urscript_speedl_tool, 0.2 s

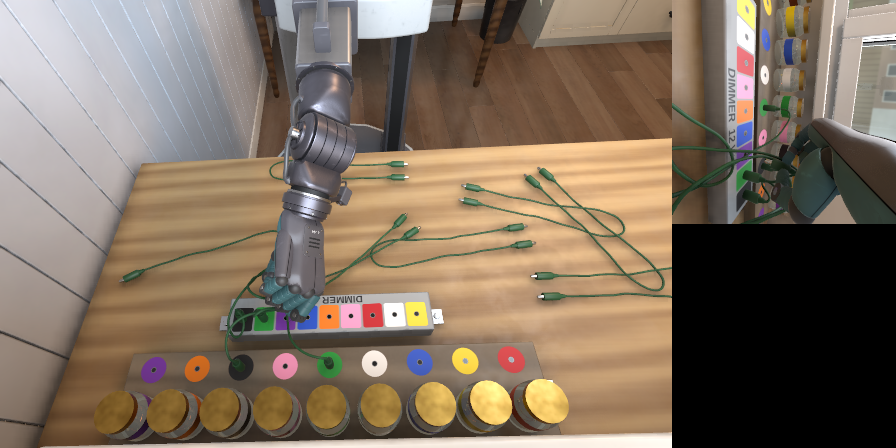R -115 489 197, -68 66 -32, 42 -2 -91, 0, tips 16 36 105, 19 56 103, 7 32 69, -8 28 64, -17 31 56. Base. Camera 582, -4 83 56, 100 5 0

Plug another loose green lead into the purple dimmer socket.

speedl(in_tool([0.005, 0.009, 0.005, 0.00, -0.02, -0.04]), a=5)
rq_move(255)
set_thumb([-0.004, -0.035, 0.025])
set_index([-0.007, 0.025, 0.025])
set_middle([0.000, 0.000, 0.000])
set_ring([0.000, 0.000, 0.000])
set_little([0.000, 0.000, 0.000])
set_base([0.000, 0.000, 0.00])
